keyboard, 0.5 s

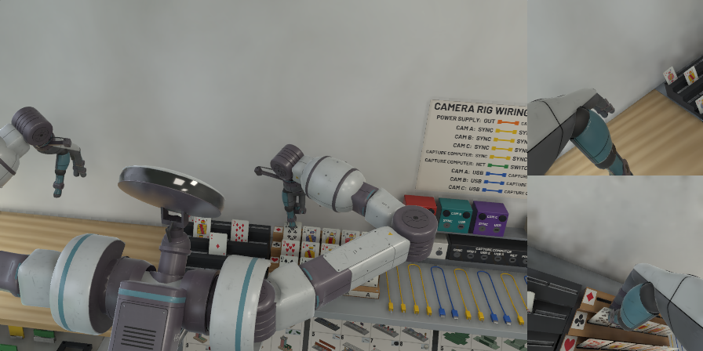R 136 971 1659, 3 97 -26, 41 22 88, 0, tips 21 46 154, 26 62 154, 9 54 87. L -563 812 1586, 0 100 0, -20 0 -98, 119, tips 21 14 152, 30 -130 154, 6 -130 154. Camera 1117, 2 44 90, 100 -4 0

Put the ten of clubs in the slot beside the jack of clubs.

R> f11 s3
